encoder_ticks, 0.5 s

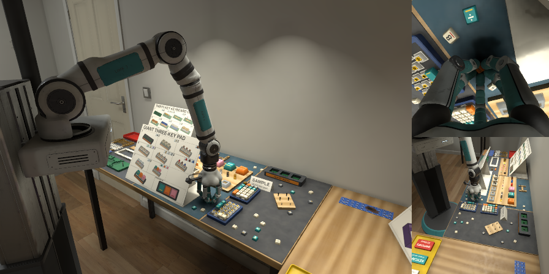R joints -13 63 101 0 16 -34, 531 109 15, 0 0 -100, 69 73 0, 15, tips 0 -15 147, 15 -5 146, 9 12 146, -9 13 146, -15 -5 146. Torso joints 872. Base. Camera 255 -787 644, 26 90 -34, 96 -29 -2
1901,2761,3197,2051,2234,1662,15,0,-15,147,15,-5,146,9,12,146,-9,13,146,-15,-5,146,872,0,0,2048

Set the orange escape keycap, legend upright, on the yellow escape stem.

1901,2752,3203,2052,2237,1661,13,0,-15,147,15,-5,146,9,11,146,-9,12,146,-15,-5,146,872,0,0,2048
